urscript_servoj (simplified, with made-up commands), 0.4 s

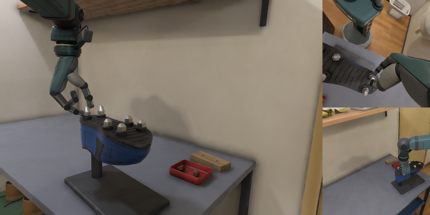R joints -61 20 78 83 -119, 339 426 214, 60 0 -80, -80 0 -60, 6, tips 15 31 124, 16 60 125, 6 44 72. Torso joints 468. Base. Camera 209 -186 328, 51 84 -17, 86 -51 4
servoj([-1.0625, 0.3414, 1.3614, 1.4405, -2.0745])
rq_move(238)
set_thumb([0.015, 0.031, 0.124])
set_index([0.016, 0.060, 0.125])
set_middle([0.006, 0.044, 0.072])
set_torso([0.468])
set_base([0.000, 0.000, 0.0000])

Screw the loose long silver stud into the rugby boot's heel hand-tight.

servoj([-1.0462, 0.4355, 1.2269, 1.4819, -1.3734])
rq_move(255)
set_thumb([0.017, 0.044, 0.120])
set_index([0.018, 0.049, 0.121])
set_middle([0.006, 0.044, 0.068])
set_base([0.000, 0.000, 0.0001])
